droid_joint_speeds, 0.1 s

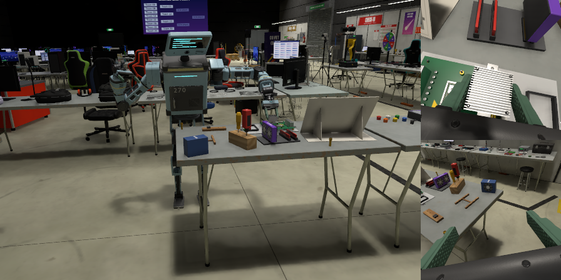R joints 16 46 70 141 -74 88 -15, 319 -388 356, 78 51 -36, 59 -79 18, 110. L joints 86 91 -81 99 -101 29 14, 510 571 95, 67 -2 -74, -1 -100 2, 60. Torso joints 425. Base. Camera 2566 -87 611, -95 10 -30, 12 99 -2

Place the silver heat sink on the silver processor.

[0.00, 0.00, 0.00, 0.00, 0.00, 0.00, 0.00, 0.00, -0.09, 0.01, -0.02, -0.40, 0.68, -0.11, -0.78, 0.55, 0.000, 0.000, 0.000, 0.00]
